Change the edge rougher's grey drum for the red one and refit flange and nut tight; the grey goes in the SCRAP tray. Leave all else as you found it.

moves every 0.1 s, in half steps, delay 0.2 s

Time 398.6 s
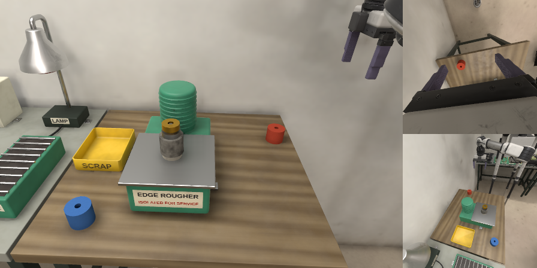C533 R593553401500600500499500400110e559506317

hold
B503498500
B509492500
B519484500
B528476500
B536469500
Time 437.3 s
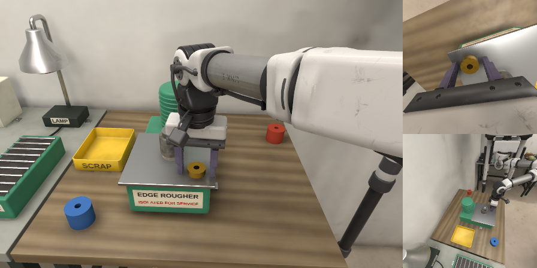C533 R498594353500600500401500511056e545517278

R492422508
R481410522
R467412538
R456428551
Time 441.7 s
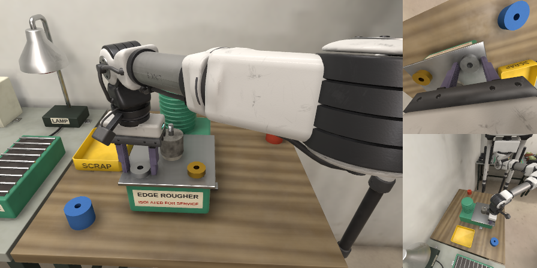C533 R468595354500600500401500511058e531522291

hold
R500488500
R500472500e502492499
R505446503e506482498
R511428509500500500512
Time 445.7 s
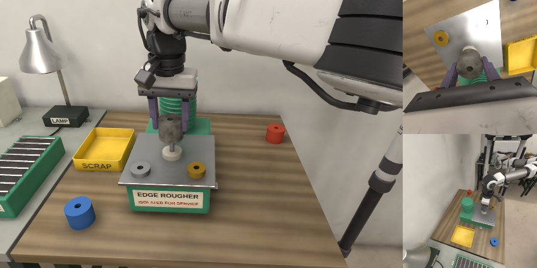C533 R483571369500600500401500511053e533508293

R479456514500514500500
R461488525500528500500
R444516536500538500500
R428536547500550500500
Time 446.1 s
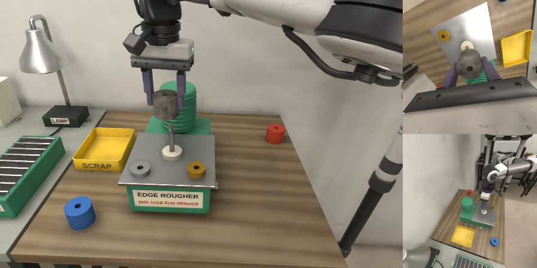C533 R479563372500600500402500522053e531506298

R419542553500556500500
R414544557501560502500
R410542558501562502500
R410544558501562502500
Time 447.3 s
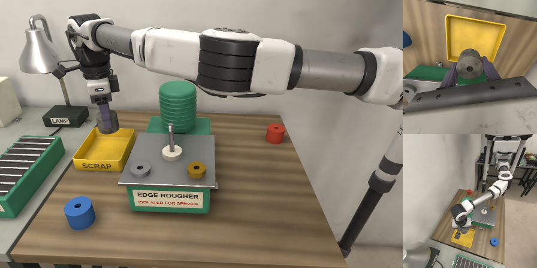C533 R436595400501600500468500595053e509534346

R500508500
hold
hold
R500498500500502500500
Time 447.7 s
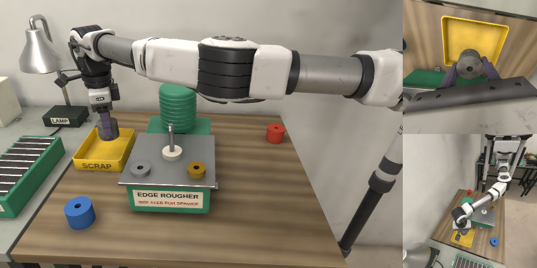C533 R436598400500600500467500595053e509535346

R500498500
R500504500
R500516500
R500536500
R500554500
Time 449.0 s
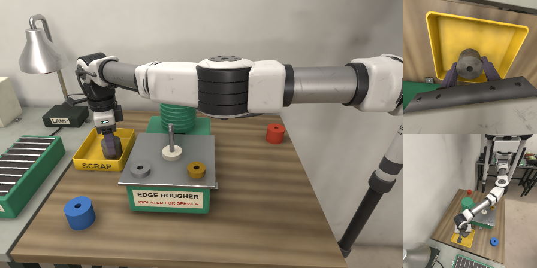C533 R436614400500600500468500595053e509543347

hold
hold
hold
hold
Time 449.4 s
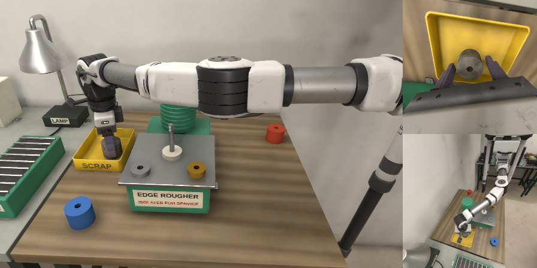C533 R436614400500600500468500595070e509543347

R500486500
R500470500
R500442500
R500418500
R500398500
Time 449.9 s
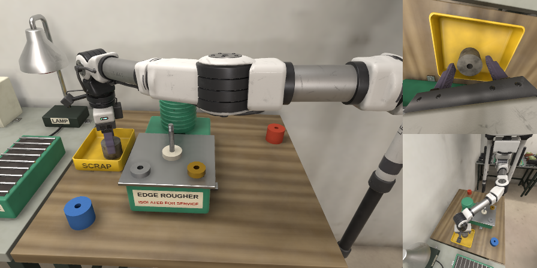C533 R436608400500600500468500595070e509540347

R502390501
R511390501
R522392504500500500515
R539398506
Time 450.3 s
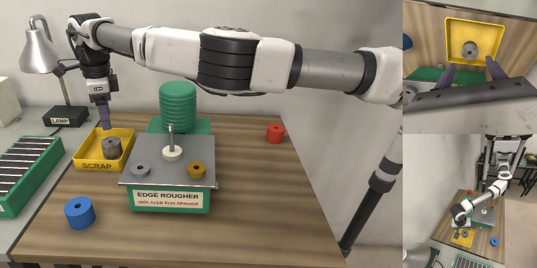C533 R437586400500600500468500595070e509529345

R559408511
R578430514
R594450518
R603472521
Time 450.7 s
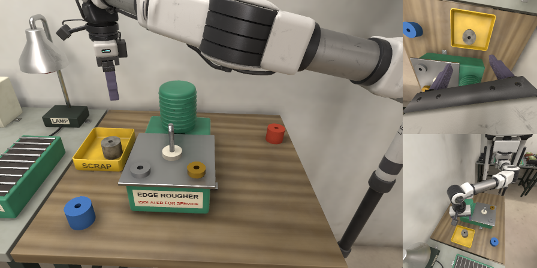C533 R448567402499600500468500595085e512517338

R608486522
R610496522e512490459
R612500523
R612504523
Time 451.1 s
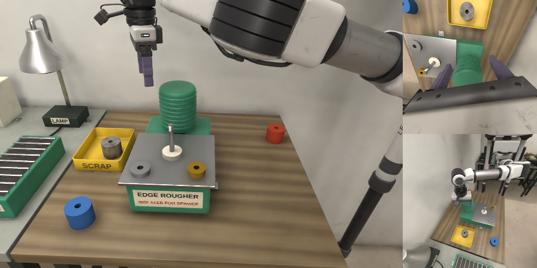C533 R473563407499600500468500595085e515512328

R612504523
R612504521
R610502524
R610504524
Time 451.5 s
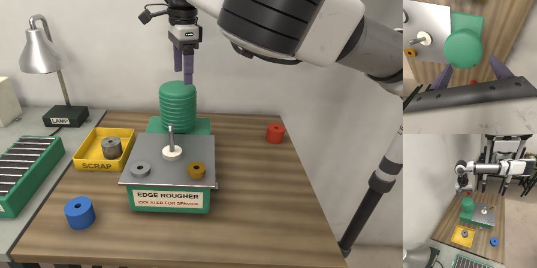C533 R494563411499600500468500595085e517509323

R612502523
R612504523e494506514
R612502523e485522523
R610504524e486516531
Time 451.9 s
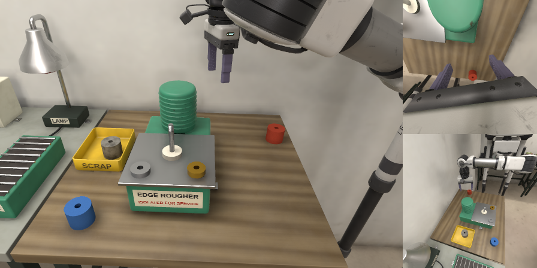C533 R520564416499600500468500595085e518507325

R610508522e494496537
R608520522e496488545
R603532521e493494552
R592552518
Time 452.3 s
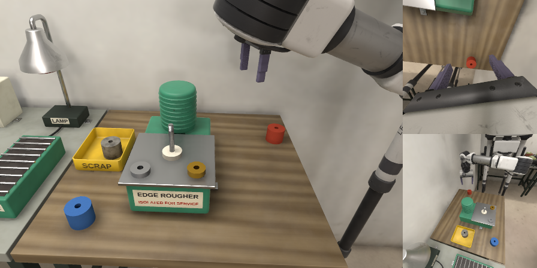C533 R539566420499600500468500595085e516507333

R579572516
R559590513
R542600509
R522600504e487544535
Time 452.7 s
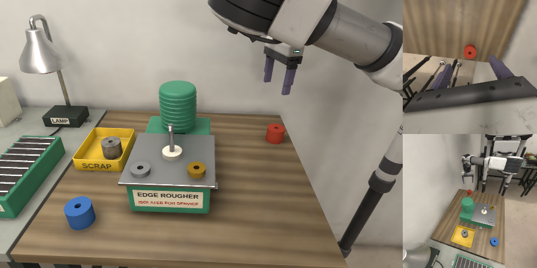C533 R557583424500600499468501595085e514509345

R509592502e485548521
R502568499
R502542499
R500520500
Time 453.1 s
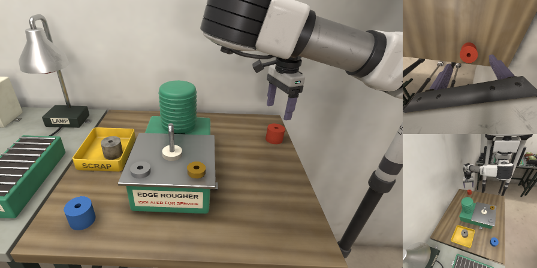C533 R559600424500600499468501595085e511518350

R500506500
hold
hold
hold
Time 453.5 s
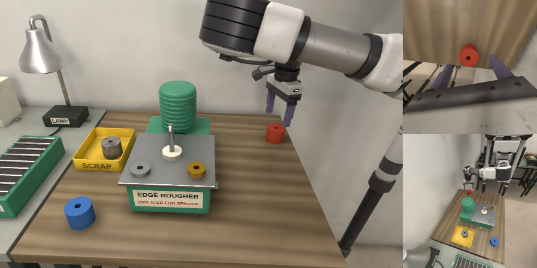C533 R559601424500600500468500595085e511519351

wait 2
R500508500
R501518498500500500487
R503534497
R505546495
R503548497
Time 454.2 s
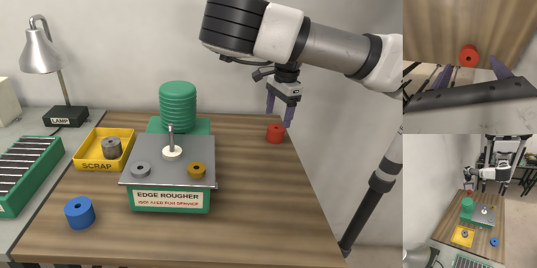C533 R559604424500600500468500595085e511521352

R502542499
R500532500
R499522498
R498512501
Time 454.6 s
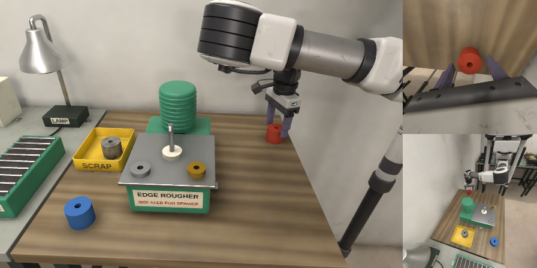C533 R560614423500600500468500595072e510526354

R500504500
hold
R500498500502500499475
hold
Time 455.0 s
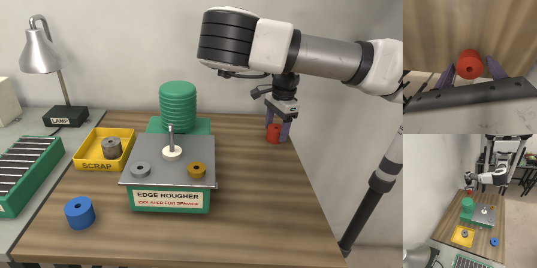C533 R560615423500600500468500595072e510526354

R500500500
hold
hold
hold
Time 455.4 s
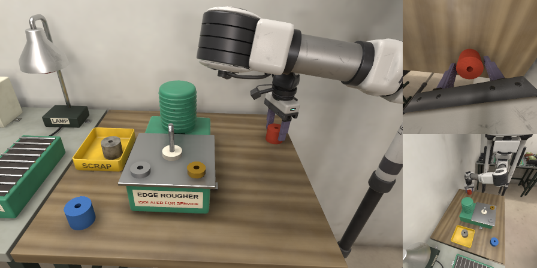C533 R560615423500600500468500595051e510526353

hold
hold
R500488500500500500497
R498472499500498500500
R487448491501494502500
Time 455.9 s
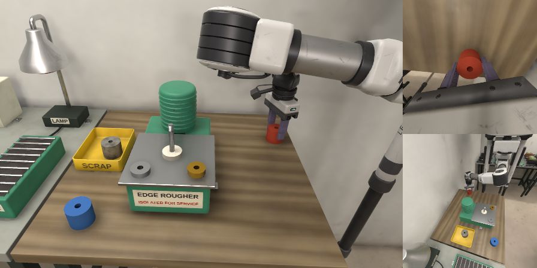C533 R560614423500600500468500595049e510526353

R472430481501488502500
R449432464500478500497
R430444451499470498500
R418452442500466500500
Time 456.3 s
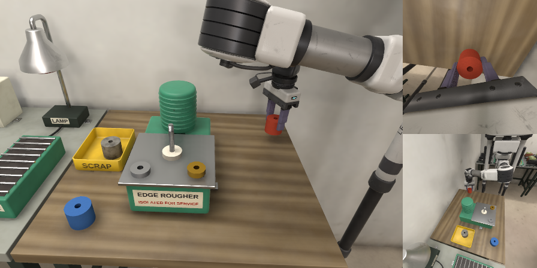C533 R552601418500600501457499590049e511518343

R415452440498464501500
R417452440498464501497
R418452442500464500500
R415452440500464500500
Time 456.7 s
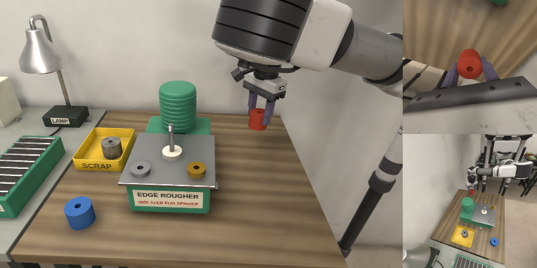C533 R535591405500600500436500577049e517512321

R415452440500464500500
R416452442500466500500e537488438
R416452442498466501500e535490445
R416452442498464501500e531494454
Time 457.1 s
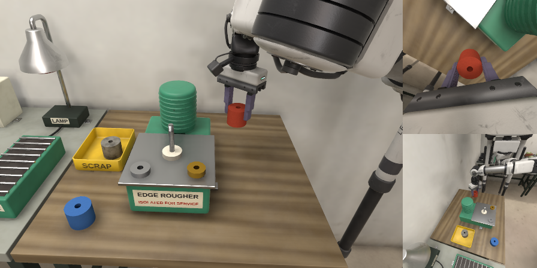C533 R517580393500600501418500558048e525508305

R416452442500464500500e522514459
R417452440500464500500e517518464
R417454440500464500500e518502474
R421456445498466501500e517488485
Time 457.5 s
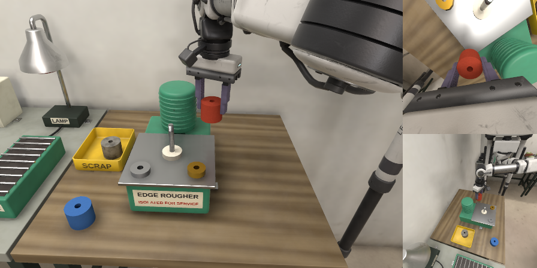C533 R499570381500600500406500535048e530510296

R428460449498470501500
R441474458498474501500
R454492467501480502500
R474512482501490502500
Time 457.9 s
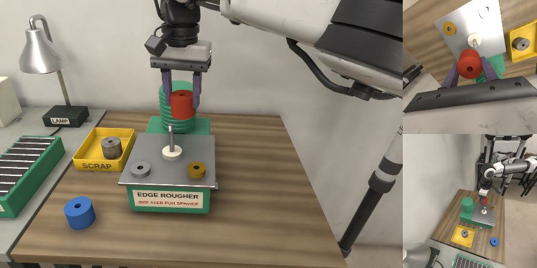C533 R487564372500600500401500516048e533508294

R490524492500496500500
R498518501
hold
R501500502
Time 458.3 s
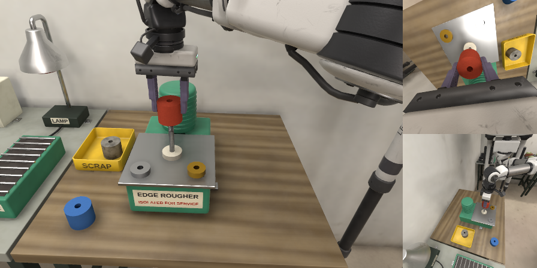C533 R483567369500600500401500511048e533509293

hold
R500500500
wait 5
R500506500
R502512499
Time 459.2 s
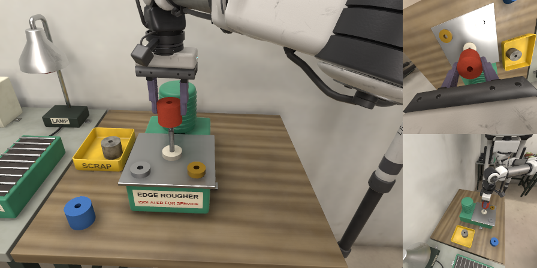C533 R483567369500600500401500511048e533509293

R502516499
R500514500
R500508500
hold
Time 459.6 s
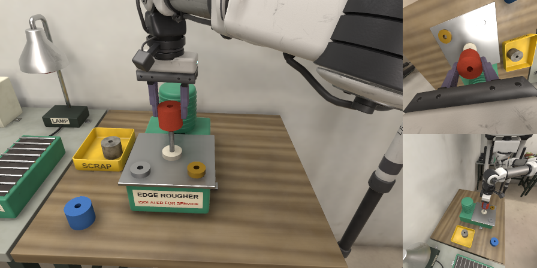C533 R483570369500600500401500511048e533510293

hold
R499508498
R499520498
R500532500
R501538502
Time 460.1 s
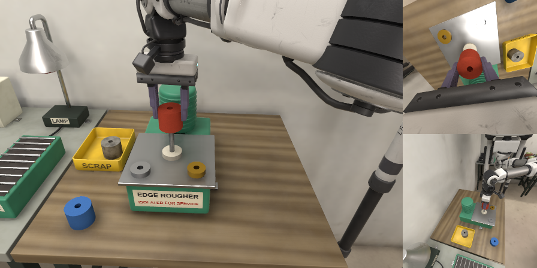C533 R483573369500600500401500511048e532511293

R500544500500500500497
R500544500
R500540500
R500534500
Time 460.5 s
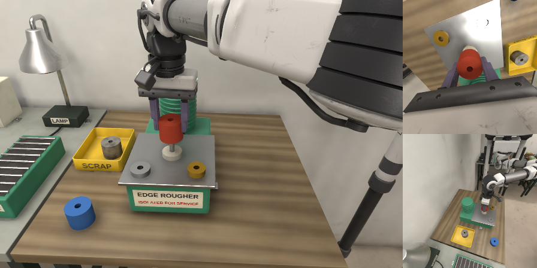C533 R483581369500600500401500511049e531515292

R500526500
R500518500
R500508500500500500507
hold
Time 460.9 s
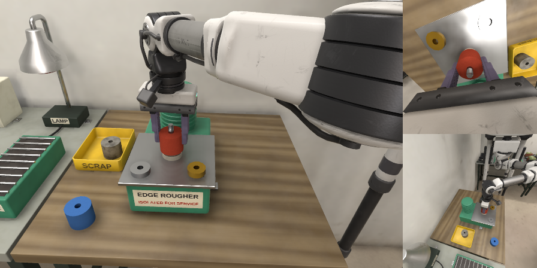C533 R483587369500600500401500511050e530518292

hold
hold
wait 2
R500502500500500500522
hold
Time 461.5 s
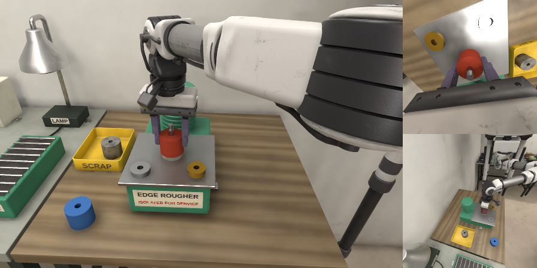C533 R483587369500600500401500511057e530518292

hold
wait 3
R500490500
R500476500
R500456500
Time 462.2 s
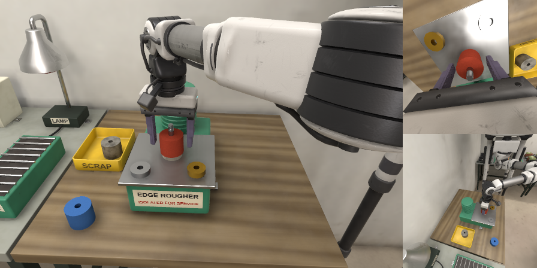C533 R483587369500600500401500511072e530517292

R498440499500500500490e506478500
R491434490e508478500
R480440479
R465466464
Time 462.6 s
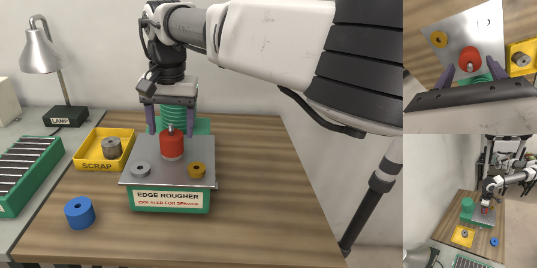C533 R482576369500600500401500511072e532513292

R452494455
R446524448
R448544448
R462560459
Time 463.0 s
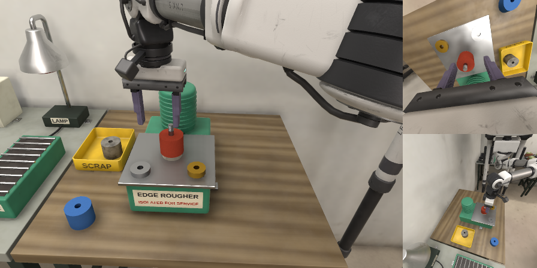C533 R474573360500600500401500511062e533514291

R477564475
R489552491
R496532499
R501514502
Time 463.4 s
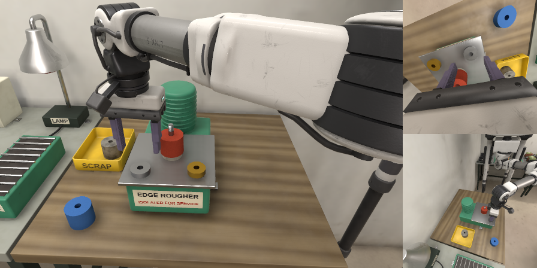C533 R468584354500600500401500511062e532520290

hold
hold
hold
hold
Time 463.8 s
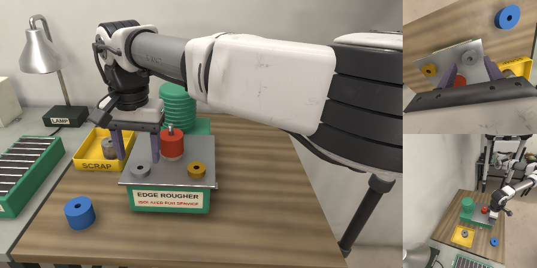C533 R468587354500600500401500511062e532521290

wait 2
R498508501
R498516501500500500496
R500528500
R500534500
R500530500
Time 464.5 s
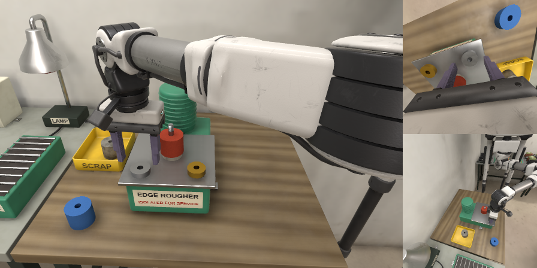C533 R468589354500600500401500511062e531522290

R500522500
hold
hold
hold
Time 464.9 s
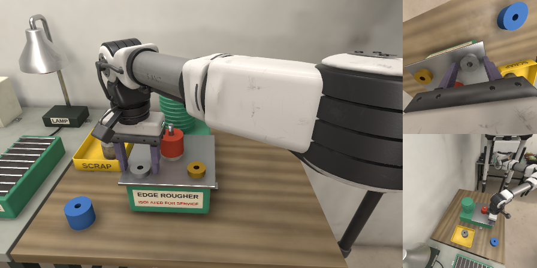C533 R468595354500600500401500511058e531525290

R500500500500500500460
R500500500500500500460
R500500500500500500460
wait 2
R500500500500500500460
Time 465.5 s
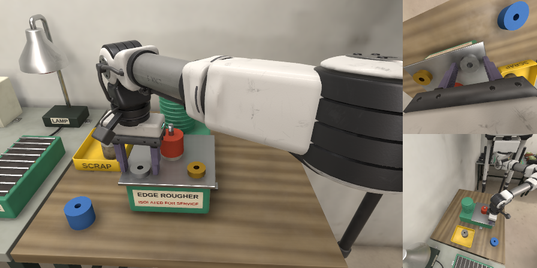C533 R468595354500600500401500511047e531524290

R500500500500500500490
R500500500500500500490
R500500500500500500490
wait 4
R500486500
R500470500
R505440505
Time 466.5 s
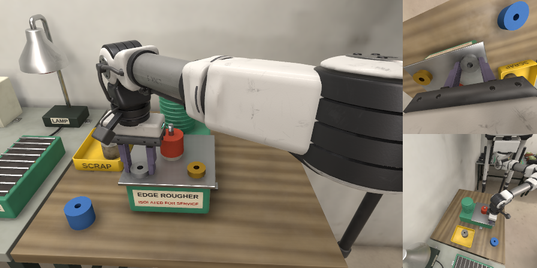C533 R468593354500600500401500511041e531524290

R514418515
R529408531e508456506
R545414542e507458509
R550428546e505462511
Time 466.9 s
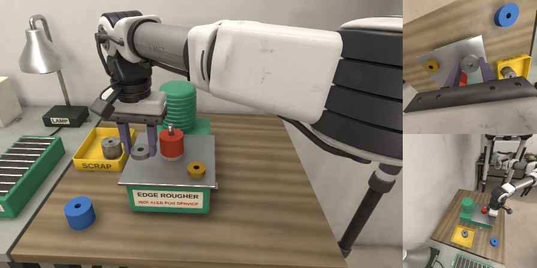C533 R471579357500600500401500511041e532516290

R548446547
R541476543
R532500535
R520520519
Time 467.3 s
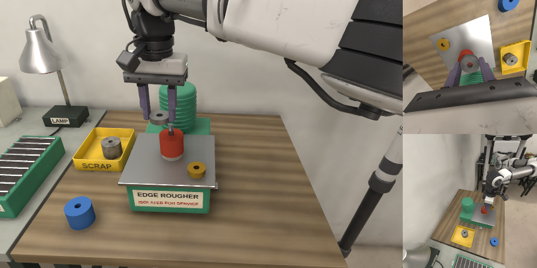C533 R480568367500600500401500511041e533510293

R508526508
R502518501
R500506500
hold
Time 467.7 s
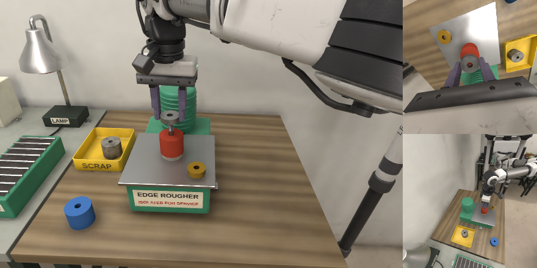C533 R483572369500600500401500511041e532511293

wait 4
R500504500
R500508500
R500512500
R501512502
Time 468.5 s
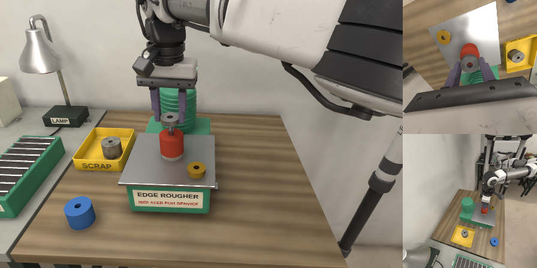C533 R483573369500600500401500511041e532511293

R501510502
R500508500
hold
hold
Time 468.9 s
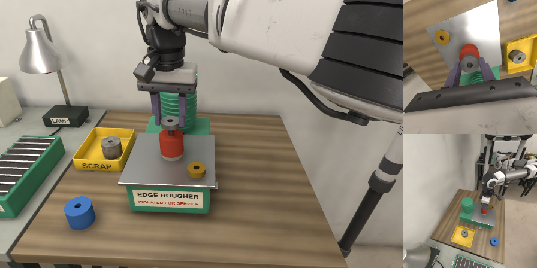C533 R483575369500600500401500511041e532512293

R500500500
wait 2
R500506500
R502512499
R500520500
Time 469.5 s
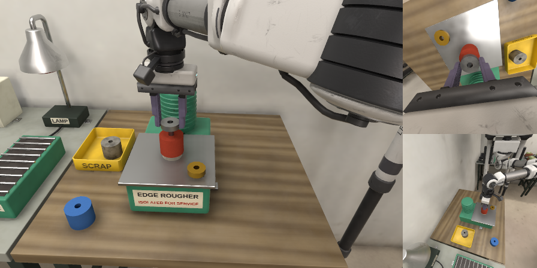C533 R483576369500600500401500511041e532513293

R500522500
R500518500
R500516500500500500517
hold
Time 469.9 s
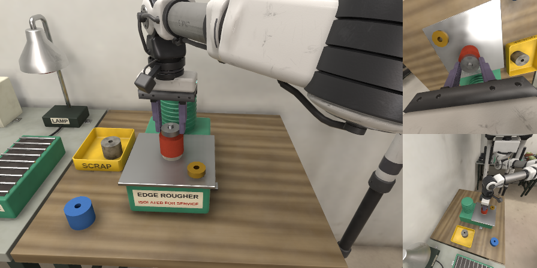C533 R483580369500600500401500511041e531515293

hold
hold
hold
hold
